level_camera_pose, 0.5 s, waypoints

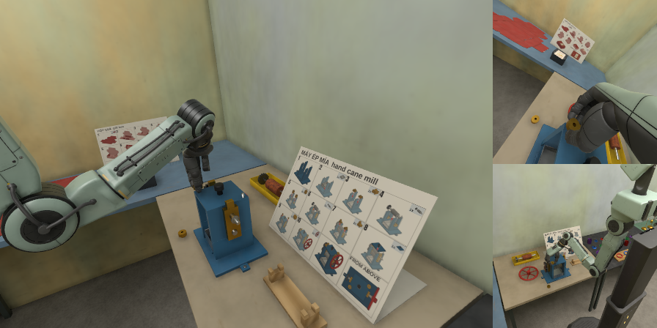R -188 342 694, -2 100 1, -28 -2 96, 21, tips 19 36 148, 31 75 150, 8 77 149, -13 52 68. Base. Camera 553, -4 38 92, 99 10 0
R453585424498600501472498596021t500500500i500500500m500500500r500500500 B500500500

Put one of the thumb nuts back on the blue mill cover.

R453585424498600501472499596039t500491500i499511500m500509500r500497507
